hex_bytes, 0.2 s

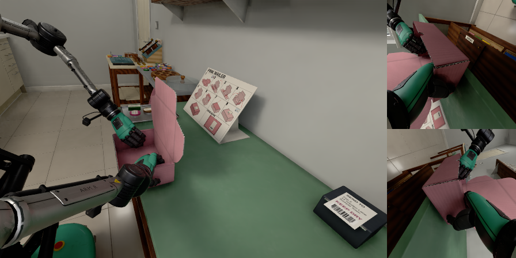R -76 419 412, 46 79 39, -46 -17 87, 6, tips 16 41 122, 21 62 124, 5 62 125, -13 64 121, -27 67 109. L -196 433 631, 54 73 41, -43 -17 88, 4, tips 12 -44 124, 20 -64 124, 4 -62 124, -12 -60 121, -28 -61 109. Base. Camera 457, 5 49 87, 100 -9 0

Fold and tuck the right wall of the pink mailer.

80680380D7BB86484DFEB800800800800800800800800800800800800800800800800800800800800800FFF800800800800800800800800800800800800800800800800800800
